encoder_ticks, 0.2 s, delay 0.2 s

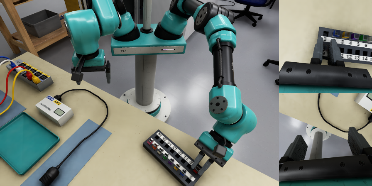R joints -7 33 99 -25 54 23, 636 -256 993, 0 0 -100, 0 -100 0, 94. L joints -6 73 38 22 40 -63, 919 71 863, 46 -56 -68, -77 -64 0, 15. Camera 1111 -129 1412, -68 5 -73, 7 100 1
1964,2422,3171,1765,2660,2312,94,1976,2882,2482,2300,2504,1333,15

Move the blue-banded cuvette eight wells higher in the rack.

1964,2422,3171,1765,2660,2312,94,1940,2909,2411,2224,2553,1433,15
